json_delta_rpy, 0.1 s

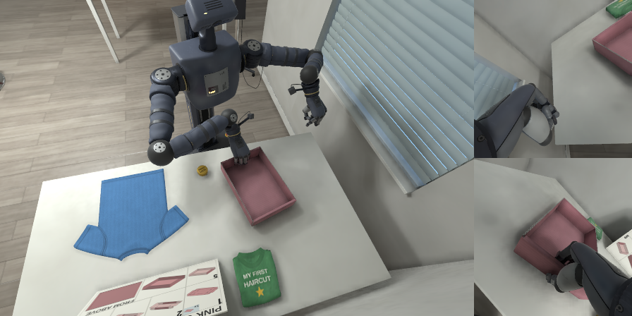R 436 -52 805, 0 1 -100, 100 -3 0, 4, tips 15 38 123, 20 58 125, 4 58 125, -12 57 121, -27 55 109. L 499 264 931, 0 0 -100, -100 -1 0, 0, tips 21 -44 80, 18 -46 124, 6 -43 75, -10 -40 66, -22 -38 60. Base. Camera 856 -403 1677, -42 32 -85, 54 84 5

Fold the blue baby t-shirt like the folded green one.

{"right": {"grip": 0.03, "thumb": {"thumb_x": 0.0, "thumb_y": -5.6, "thumb_z": 1.5}, "index": {"index_x": 0.0, "index_y": 4.6, "index_z": 1.5}, "middle": {"middle_x": 0.0, "middle_y": 2.0, "middle_z": 0.5}, "ring": {"ring_x": -0.1, "ring_y": 1.5, "ring_z": 0.2}, "little": {"little_x": -0.3, "little_y": 1.6, "little_z": 0.2}}}
